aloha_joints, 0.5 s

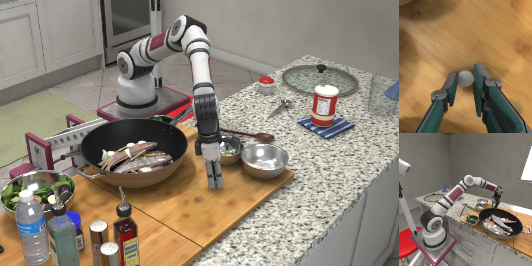R joints 7 53 -37 68 41 68 94, 897 -261 43, 11 9 -99, 62 -78 0, 22. Torso joints 388. Camera 1673 -1287 955, -55 67 -50, 77 64 2
[0.124, 0.931, -0.648, 1.185, 0.707, 1.180, 1.640, 0.18, 0.388]

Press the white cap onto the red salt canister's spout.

[0.051, 0.853, -0.670, 1.038, 0.643, 1.362, 1.781, 0.00, 0.388]
